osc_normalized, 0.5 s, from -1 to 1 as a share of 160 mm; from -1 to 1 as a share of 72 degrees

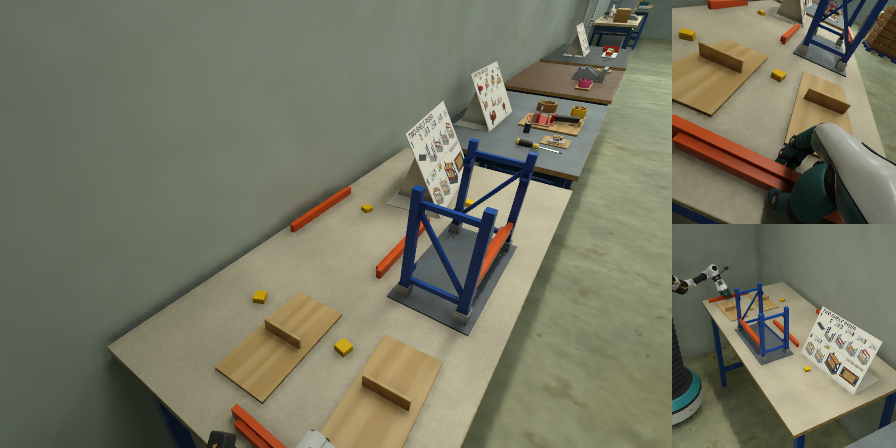R 529 -320 19, 25 -16 -96, -53 -85 0, 21, tips 15 29 124, 23 64 125, 6 65 125, -10 40 61, -21 39 55. Base. Camera 442 -46 679, 8 -83 -56, -100 -10 0

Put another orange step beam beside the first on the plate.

[-0.001, 0.003, 0.257, 0.000, 0.000, 0.000, 0.87, 0.000, 0.000, 0.000, 0.000, 0.000, 0.000, 0.000, 0.000, 0.000, 0.001, 0.005, -0.021, -0.006, 0.007, -0.022, 0.000, 0.000, 0.000]
